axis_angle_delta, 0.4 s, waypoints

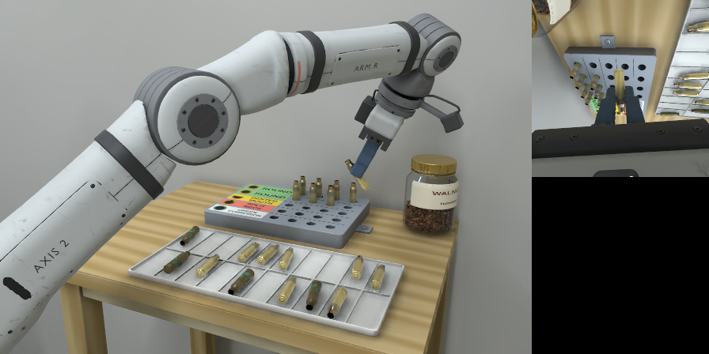R 707 140 130, -14 43 -89, -77 -61 -18, 12. Camera 208 -501 355, 43 86 -29, 89 -45 0

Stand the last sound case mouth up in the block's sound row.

position: 2.7 4.4 -3.9; rotation: 0.63 0.51 -0.59 23.2; gripper: 0.9
